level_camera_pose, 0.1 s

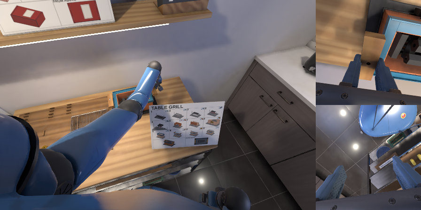R 242 750 17, 0 100 0, -97 0 23, 94. L -34 711 668, -7 97 25, -96 0 -30, 31. Base. Camera 1739, 0 81 59, 100 0 0
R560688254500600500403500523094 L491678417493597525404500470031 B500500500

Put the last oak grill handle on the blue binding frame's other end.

R560687254 L491678417492596525405500470022
